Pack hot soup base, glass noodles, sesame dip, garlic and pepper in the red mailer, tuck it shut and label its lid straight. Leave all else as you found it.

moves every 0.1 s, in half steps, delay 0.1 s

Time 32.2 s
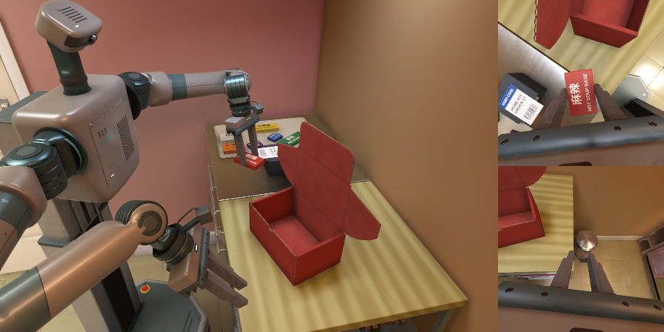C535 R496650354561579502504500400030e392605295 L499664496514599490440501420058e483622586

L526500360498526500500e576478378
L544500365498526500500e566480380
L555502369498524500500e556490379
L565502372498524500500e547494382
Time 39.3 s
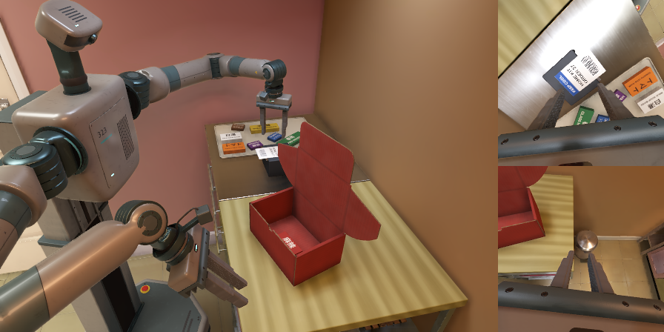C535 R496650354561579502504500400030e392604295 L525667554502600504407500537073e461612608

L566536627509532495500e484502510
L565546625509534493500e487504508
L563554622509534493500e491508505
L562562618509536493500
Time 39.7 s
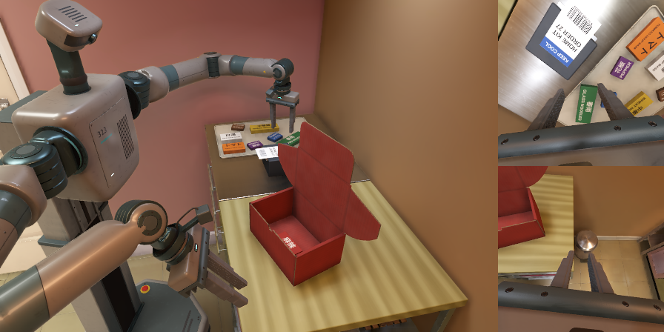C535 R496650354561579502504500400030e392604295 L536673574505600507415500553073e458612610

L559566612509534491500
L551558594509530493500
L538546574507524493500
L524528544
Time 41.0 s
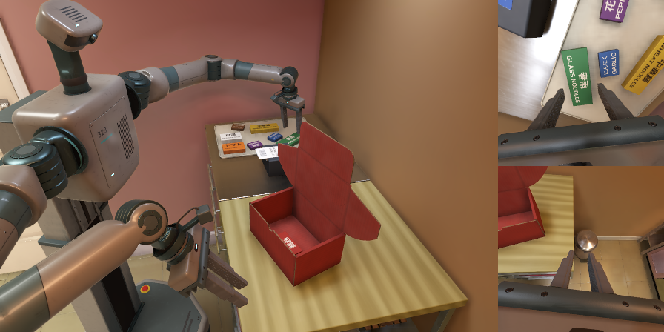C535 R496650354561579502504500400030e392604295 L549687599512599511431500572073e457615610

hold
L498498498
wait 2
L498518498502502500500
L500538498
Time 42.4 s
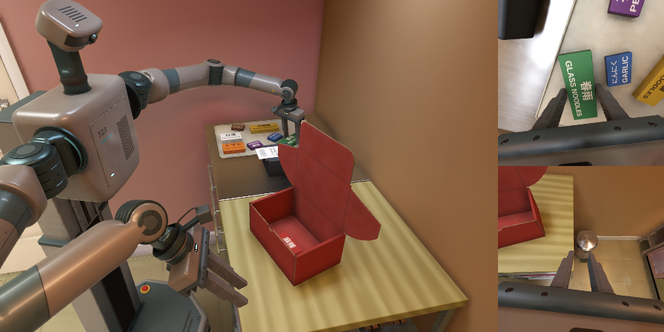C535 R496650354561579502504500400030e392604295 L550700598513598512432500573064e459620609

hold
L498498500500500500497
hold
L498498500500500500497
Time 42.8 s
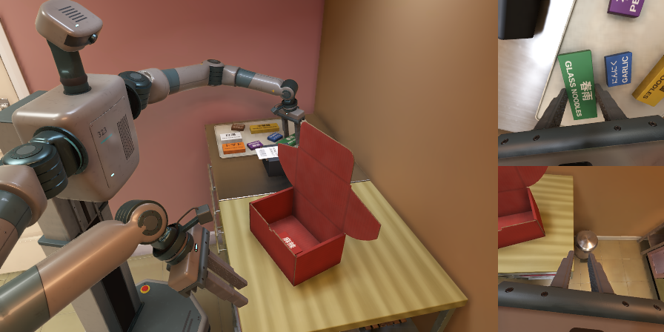C535 R496650354561579502504500400030e392604295 L549700598513598512432500573059e459620609

L498484500
L498458500500500500497
L495424493500498500497
L488392484500496500500
L475382460500488500500
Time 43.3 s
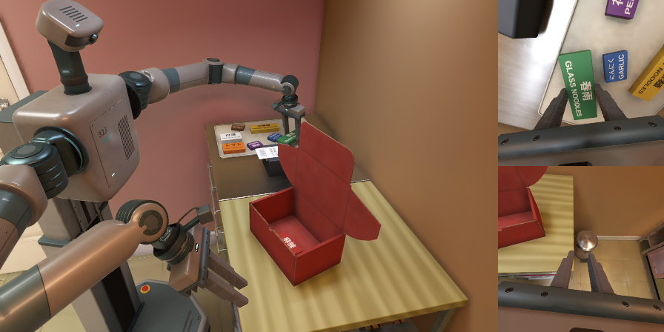C535 R496650355561579502504500400030e392604295 L549694598512598512431500573059e458618609

L461392432500480498497
L447412405500472500500
L439428392500466500500
L434438383500464500500
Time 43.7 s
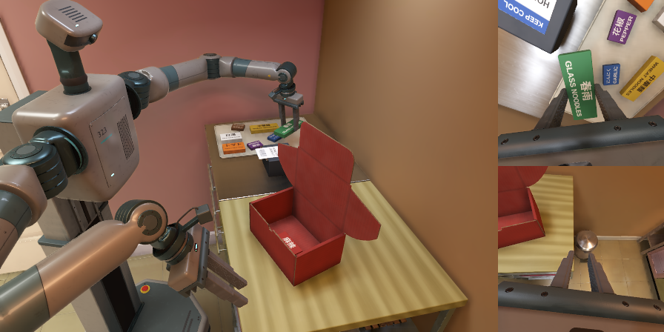C535 R496650354561579502504500400030e392604295 L543677587512598514424500565059e457614611

L433448379500466500500e524488485
L429456375500468502500e531492480
L428466372500468502500e540494473
L428474370500470502500
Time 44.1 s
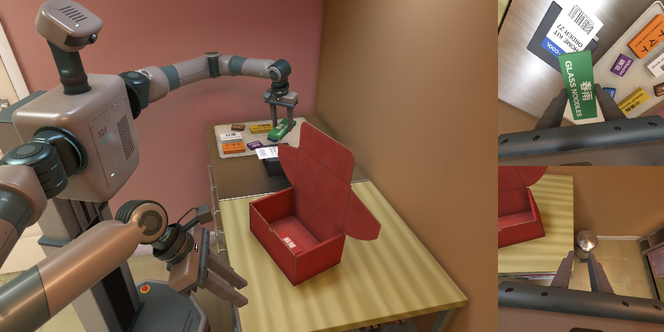C535 R496650354561579502504500400030e392604295 L533669568509598516413500549059e459612609

L428482370500470502500
L428486368498472500500
L426490368498472500500e559494452
L426492368498474500500e564474447
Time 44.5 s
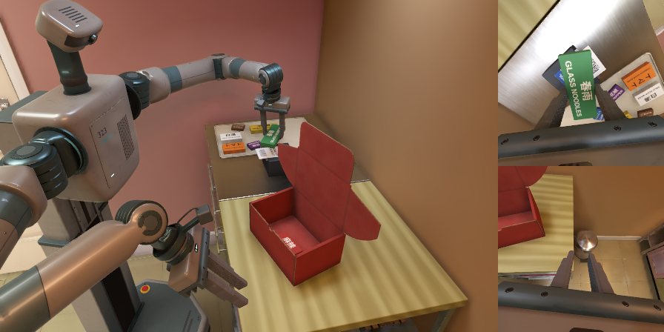C535 R496650354561579502504500400030e392604295 L522666547507598517406500534059e467612604

L426492370498474502500e569452439
L426492370500474502500e577452428
Re504500501 L426492368500474502500e577450418
L428494366500474502500e580456409
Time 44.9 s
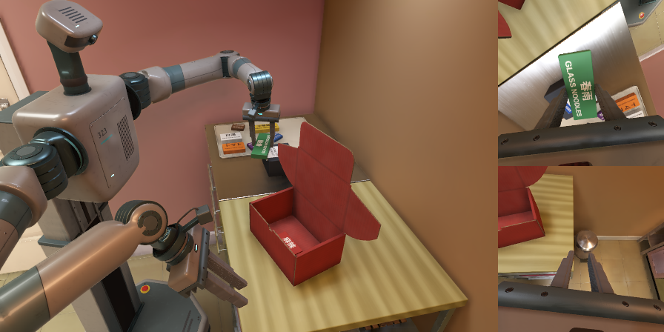C535 R496650354561579502504500400030e392604295 L510665526504598518402501520059e477607595

L434494367498474502500e580468392
L445494363498472502500e580476382
L460496359498470502500e577470370
L478498357500470500500e573464361
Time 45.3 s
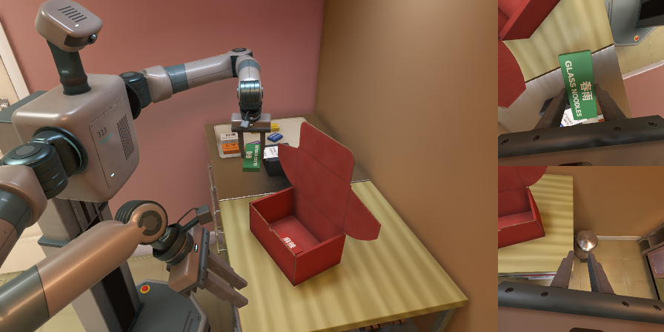C535 R496650354561579502504500400030e392603295 L500664504501598518400500505059e490601579

L499496356500470500500e565468358
L518500359500470500500e555480360
L538500364498470500500
L553502368498470500500
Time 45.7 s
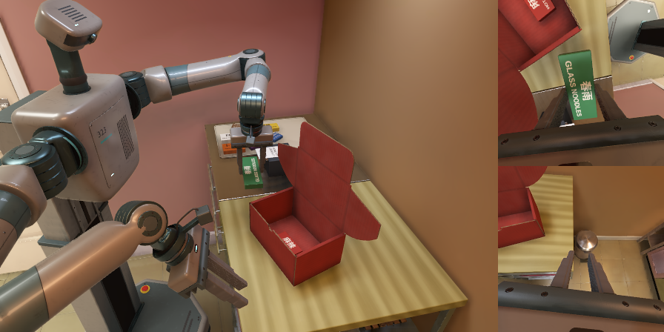C535 R496650354561579502504500400030e392603295 L501664480497598519401500487059e501595556

L563502372498470498500
L567502374498472498500
L569502375498472498500
L570502377498472498500
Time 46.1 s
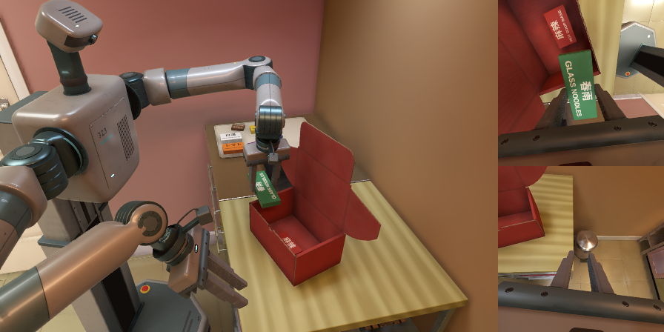C535 R496650354561579502504500400030e392604295 L511665459494598518404500471059e506596534

L570502377498472498500
L565502388498476498500
L552500408498480498500
L535500438498486498500
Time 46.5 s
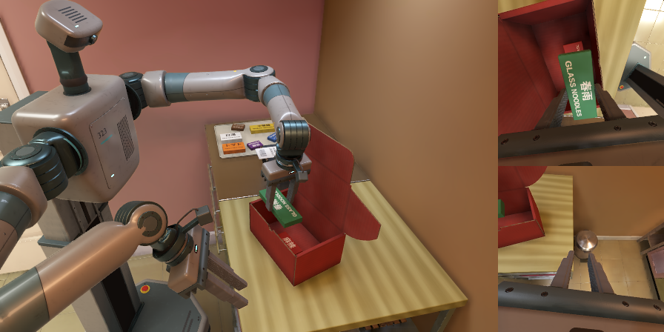C535 R496650354561579502504500400030e392604295 L522666439492598517410500456059e507597513

L519498468
hold
hold
hold
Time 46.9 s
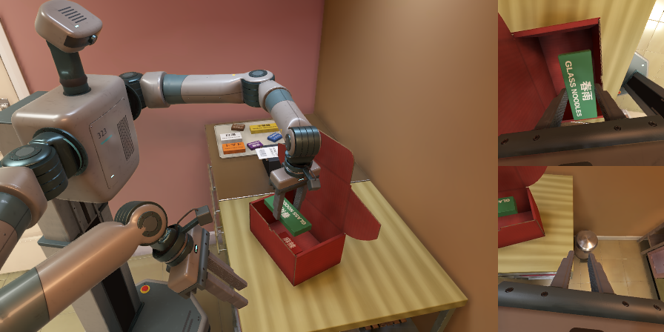C535 R496650354561579502504500400030e392604295 L526666433491598516412500452059e506598504

hold
hold
hold
L499498506
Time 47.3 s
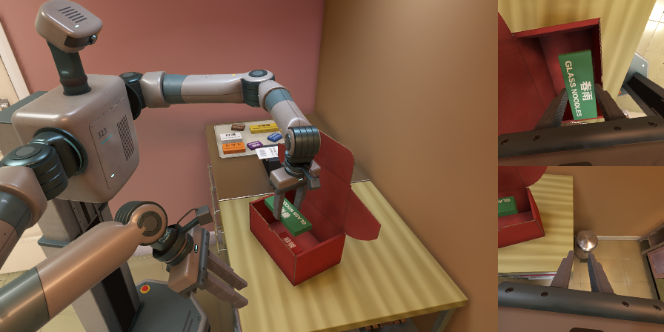C535 R496650354561579502504500400030e392604295 L526666433492598516412500452059e506598504

L499498508
hold
hold
hold
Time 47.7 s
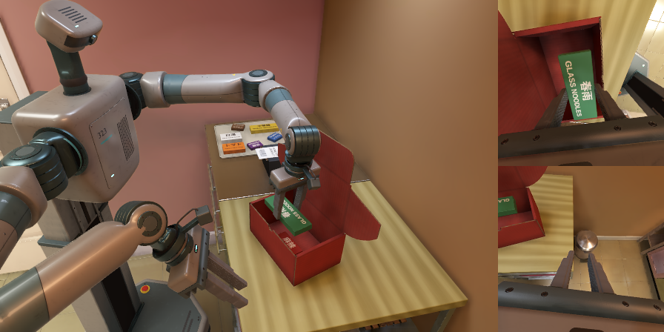C535 R496650354561579502504500400030e392604295 L526666433492598516412500452059e506598504

hold
L498516502
L500540502
L502574502498500500500
L504598503
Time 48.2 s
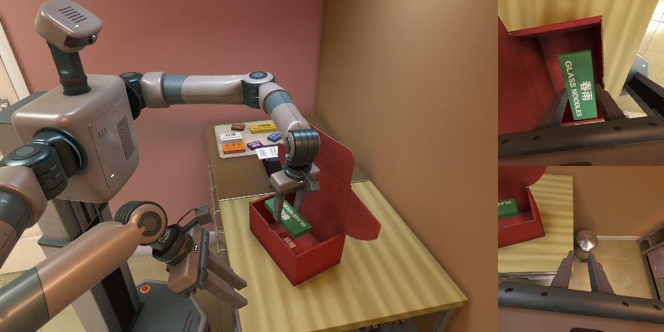C535 R496650354561579502504500400030e392604295 L526670433492598516412500452059e506599504

L502610502
L502610502
L498590502
L498566502
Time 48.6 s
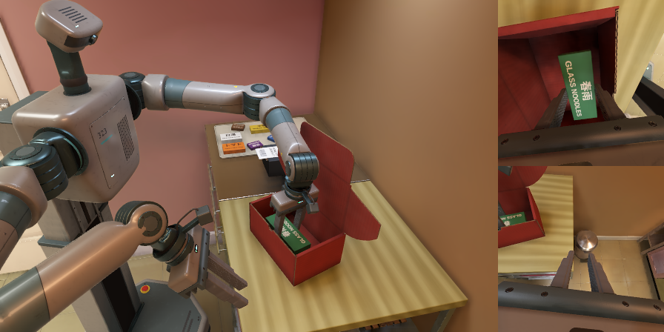C535 R496650354561579502504500400030e392604295 L527687433491598515412500452059e506609504

L498542502
L498528502
L498516502
L498508502498498500508
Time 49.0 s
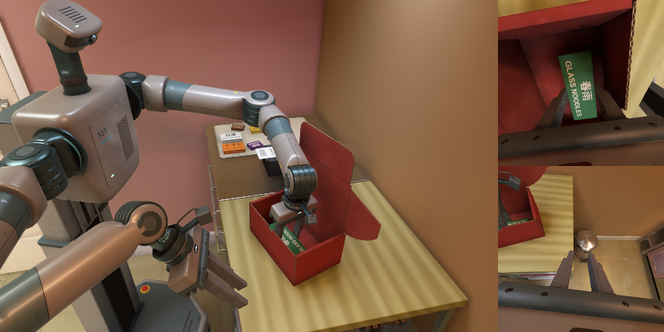C535 R496650354561579502504500400030e392604295 L527695433492598515412500452059e506615503

hold
hold
L497498504500500500500
hold
hold
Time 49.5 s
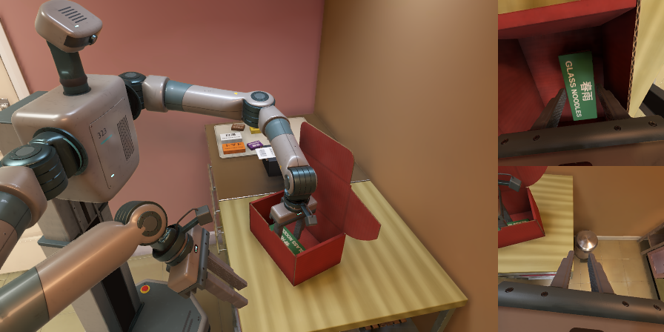C535 R496650354561579502504500400030e392604295 L527696433492599515413500452067e506615503

L498472502
L497444504
L495404507
L492380515500500500496
L486366528
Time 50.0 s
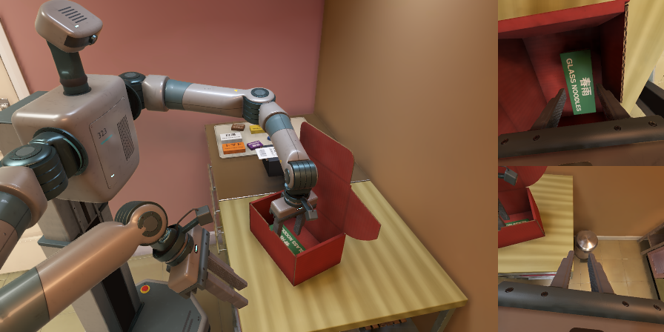C535 R496650354561579502504500400030e392604295 L526689433492599515412500452067e506611504

L479368545502498500500
L467394576502496500500
L457428603504492501500
L449460626506488501500
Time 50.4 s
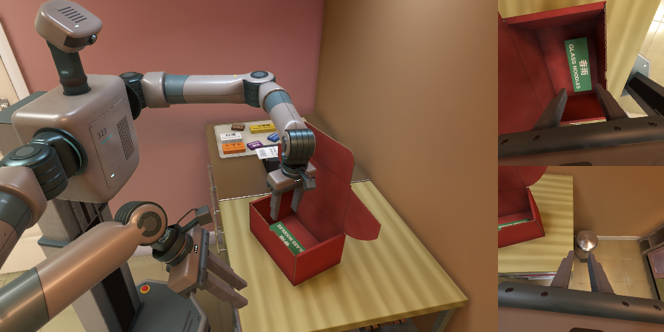C535 R496650354561579502504500400030e392604295 L524669439492599515413501451063e507599512

L448480636508486503500e493480620
L445492642508486503500e488490624
L445496642508486503500e482492625
L443498641508488503500
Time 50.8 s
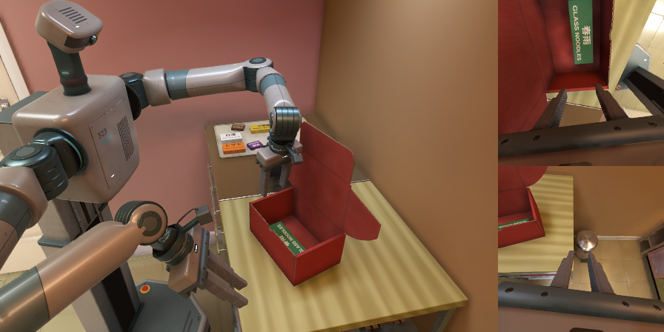C535 R496650354561579502504500400030e392604295 L516664460491598517416502445063e507595532

L443498641508488503500
L443498641508486503500
L445498642508486503500
L447500642508486503500
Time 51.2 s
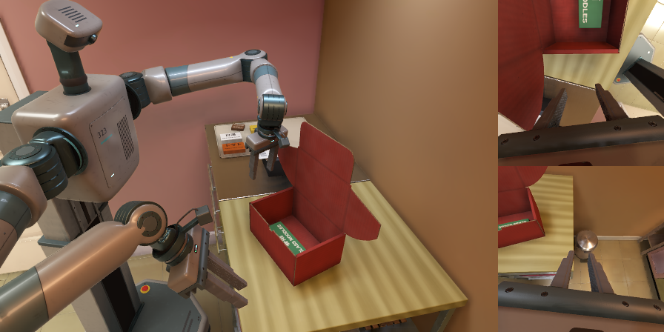C535 R496650354561579502504500400030e392604295 L507663482489597520420503440063e502595553

L449502642506486503500
L453504645506486503500
L459506646506484503500e423504624
L467510645506484503500
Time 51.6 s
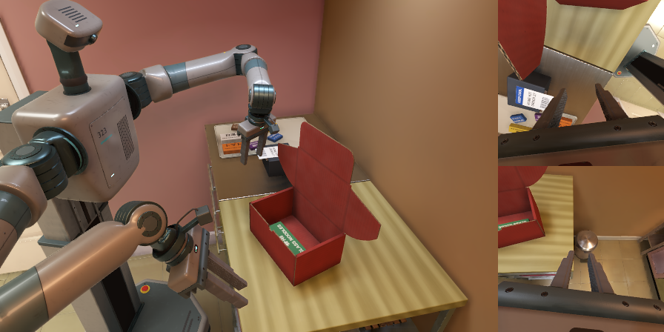C535 R496650354561579502504500400030e392604295 L499663505487597522425505434063e493596574

L473514644504484503500
L481520643502484502500
L487524644502484502500
L495526643502482502500
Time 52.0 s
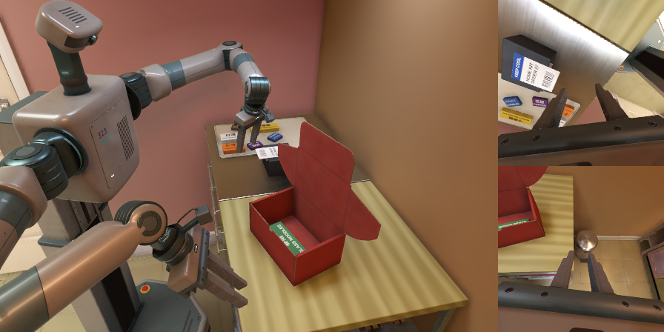C535 R496650354561579502504500400030e392604295 L495665528483596522431505427063e478598593

L500528641500482502500e399518582
L504530642500482502500e400516574
L504532642500482502500e406514563
L504532642500484502500
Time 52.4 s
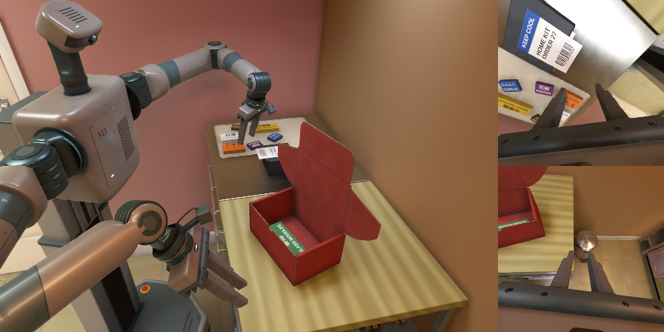C535 R496650354561579502504500400030e392604295 L495670551480596520439504421063e461601608

L504532640500482502500
L504532640500482502500
L504530640500482502500
L502530640500482500500
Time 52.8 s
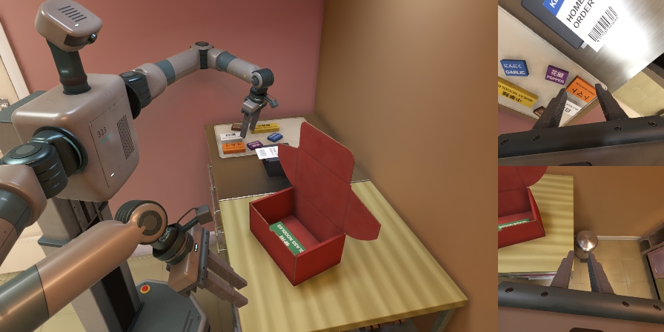C535 R496650354561579502504500400030e392603295 L496676574476596517447502415063e447604617

L500528639500482500500
L492528640500482502500
L484524639502480502500
L472522639502478502500
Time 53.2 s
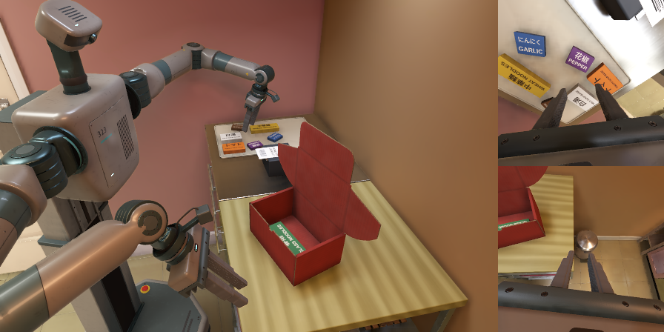C535 R496650354561579502504500400030e392603295 L496681597473595513457500410063e437605621

L460518636502476502500
L449514632501474504500
L439510625503472505500
L443506603503476505500
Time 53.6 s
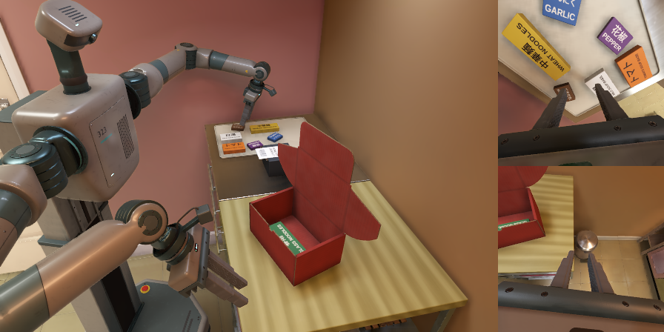C535 R496650354561579502504500400030e392603295 L491685620469595509469499405063e428606623

L450502578504480503500
L467500546
hold
hold
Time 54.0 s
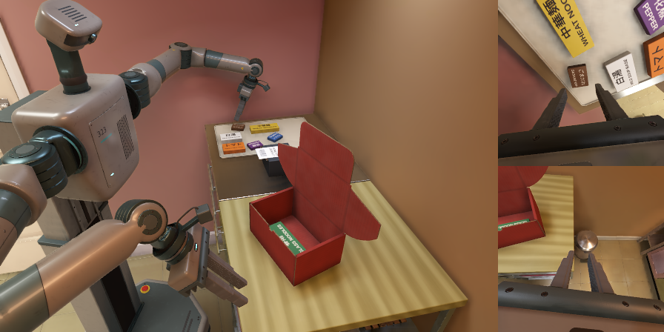C535 R496650355561579502504500400030e392603295 L483686634466594506481500402063e422606625

hold
L498496500500500500500
hold
hold
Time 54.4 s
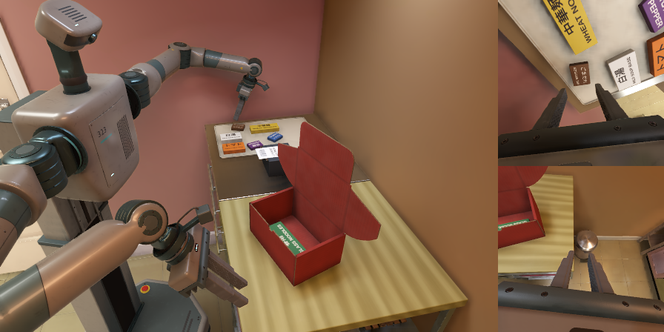C535 R496650354561579502504500400030e392603295 L483686635466594506482500402063e422606625

L496520497
L497542495
L497558493
L497558495500500500497
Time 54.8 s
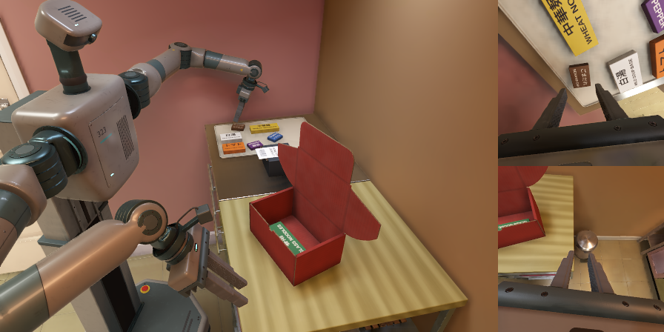C535 R496650354561579502504500400030e392603295 L482690635466594506482500402063e422606625

L499552496
L496544497500500500497
L496530499
L496514499500500498497
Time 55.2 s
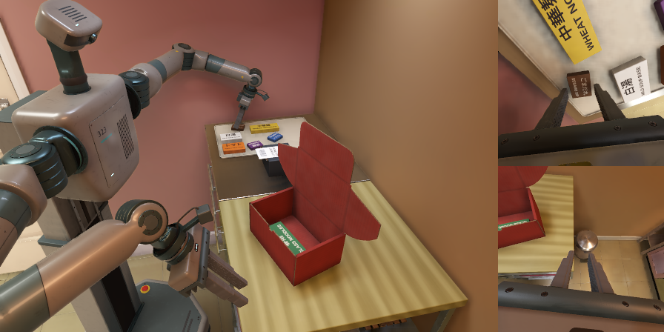C535 R496650355561579502504500400030e392603295 L482698635466594506482500402058e425607624

hold
L498498498500500500497
hold
L498498498500500500497
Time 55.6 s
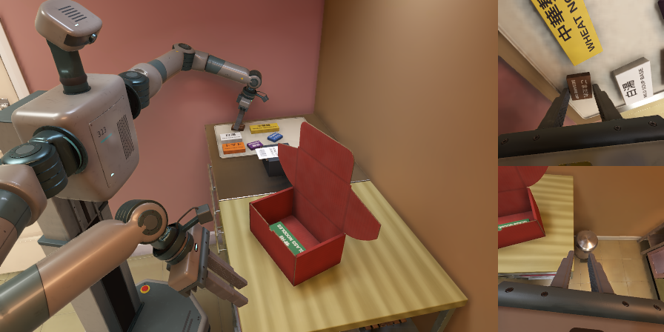C535 R496650355561579502504500400030e392603295 L482700635466594506482500402052e425607624

L498498500
L498498500500500500497
hold
L498486500500500500497
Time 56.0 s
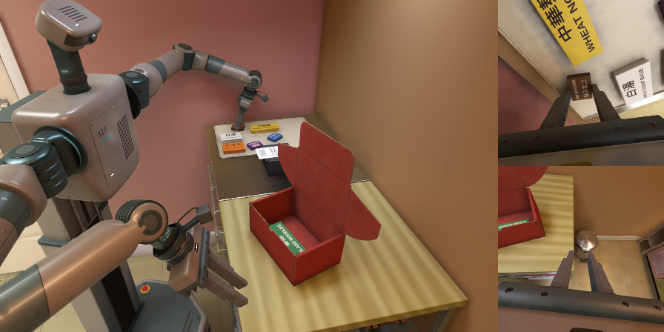C535 R496650354561579502504500400030e392603295 L482700635466594506482500402048e425607624

L498462500
L501430494500500500497
L505398480500502500500
L515390456500506500497
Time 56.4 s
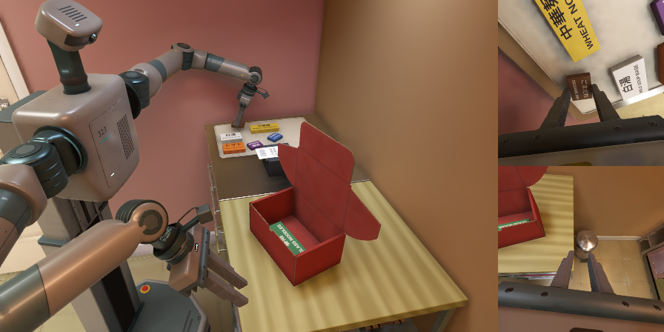C535 R496650355561579502504500400030e392603295 L483693634466594506482500402047e424607624

L529406423500512500500
L542430395500516500500
L550450378500518500500
L547458369500520500500
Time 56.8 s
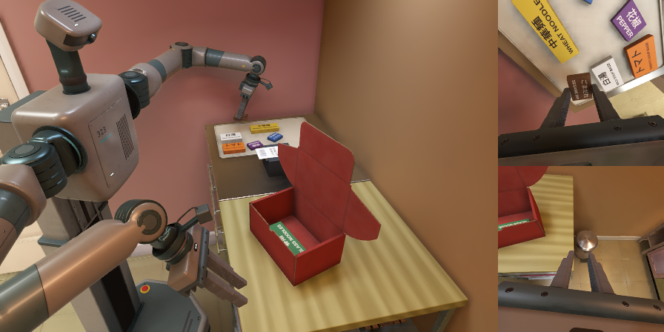C535 R496650354561579502504500400030e392603295 L488679622467594509475500403047e425605624

L542464365500520500500
L530468361500518502500
L520472359500518502500
Re502502500 L512476358498518502500e570494474
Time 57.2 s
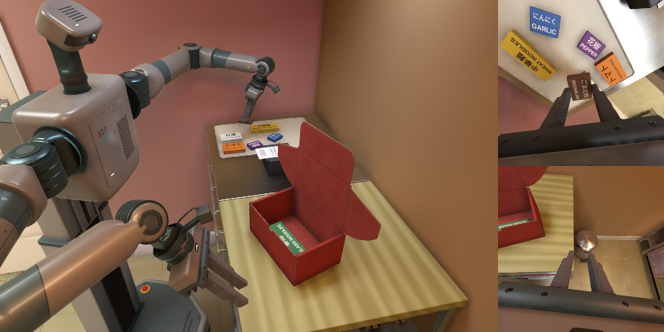C535 R496650354561579502504500400030e392603295 L495673600468594513465501406047e435606621

L505478357498518500500
L499480356498516500500
L495482354498516500500
L493482355498516500500
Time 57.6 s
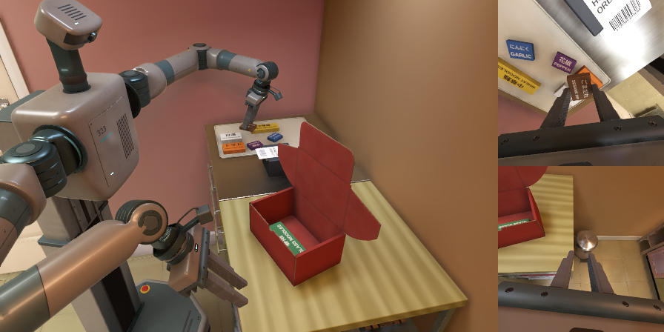C535 R496650354561579502504500400030e392604295 L496670577470594516455501410047e446605617

L491484355498516500500e592496449
L491484355500514500500e596494439
L491484355500514502500e601492430
Re502502500 L491482355500516502500e602484422
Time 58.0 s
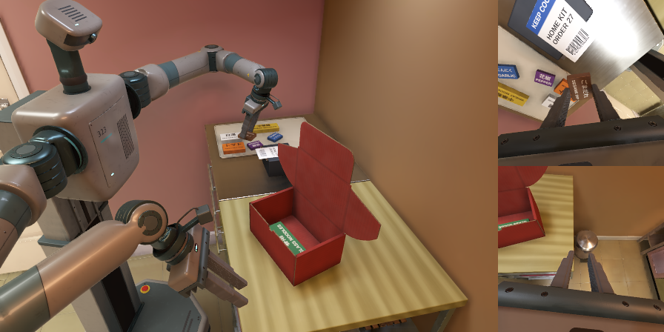C535 R496650354561579502504500400030e392604295 L495668553471594518448501415047e460605609

L491482355498516502500e602472412
Re500496500 L491484355498516500500e599468405
L491484355498516500500e596456397
L495484356498516500500e593458386
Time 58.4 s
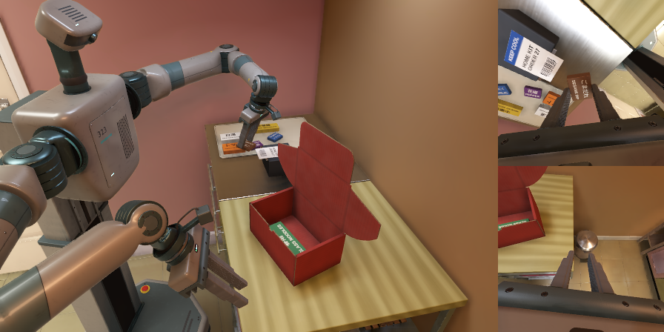C535 R496650354561579502504500400030e392604295 L494665530473594521440500420047e476601596

L501486357500516500500e590464378
L510488358500514500500
L518490359500514500500
L529494359498516500500
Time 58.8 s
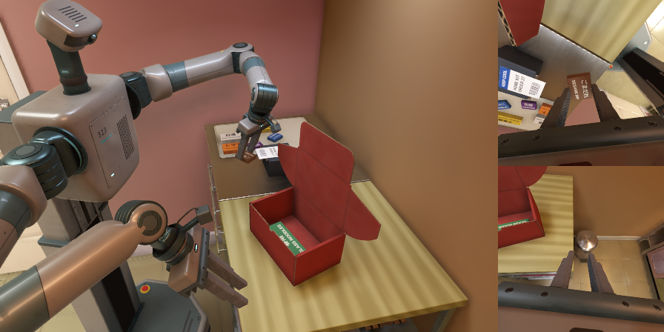C535 R496650354561579502504500400030e392604295 L495663506475594524433501426047e491595576

L536496362498516500500e559492359
L544498365498516500500e549474356
L553498368498516500500e539470354
L559498369498516500500e531476357
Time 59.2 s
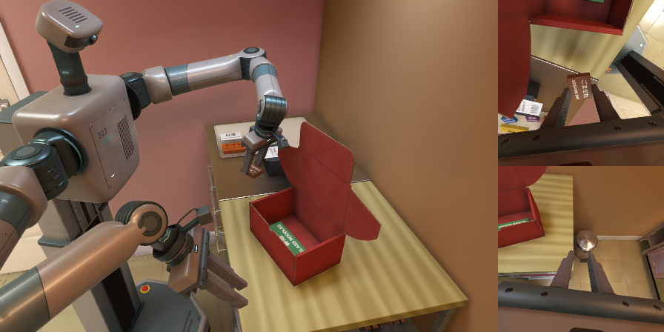C535 R496650354561579502504500400030e392604295 L501663483476594526427500432047e502593553

L565502372498516498500
L567502372498516498500
L567502374498516498500
L567502374498516498500e498490348
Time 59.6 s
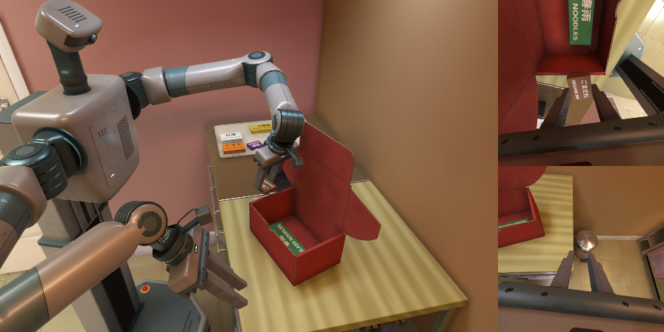C535 R496650354561579502504500400030e392604295 L512663462478594527421500439047e506591529

L567502374498516498500e489490341
L567502374498516498500
L566500376498516498500
L563500388498514498500
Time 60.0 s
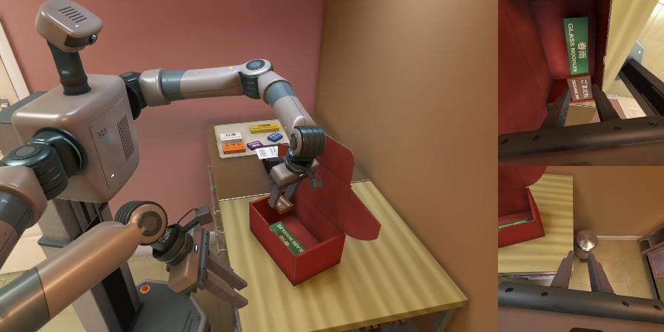C535 R496650354561579502504500400030e392604295 L523664440480594529416499446047e505590504

L552500406498512498500
L536500434
L519500466
hold
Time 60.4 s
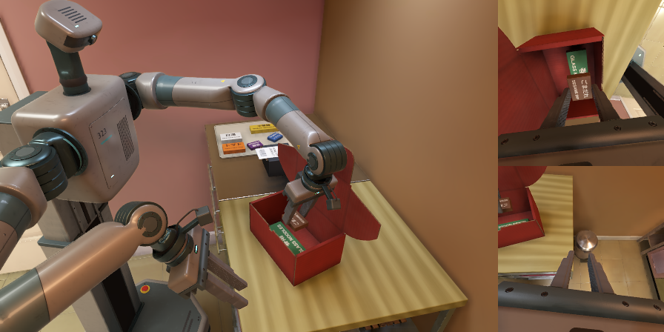C535 R496650354561579502504500400030e392604295 L531664425482594530413499451047e499594480

L502498502500502498500
hold
L499498504
hold
